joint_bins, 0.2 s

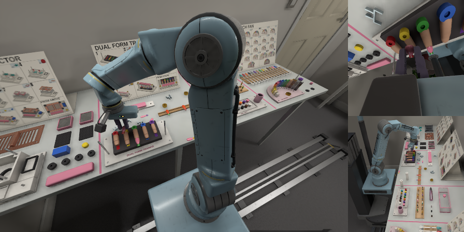R joints 6 15 47 111 -26 74 39, 381 230 89, -13 4 -99, -30 -95 0, 16. Torso joints 296. Base. Camera 12 154 502, 61 -25 -75, -38 -92 0

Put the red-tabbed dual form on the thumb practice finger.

118 132 141 131 121 127 118 39 128 128 128 128
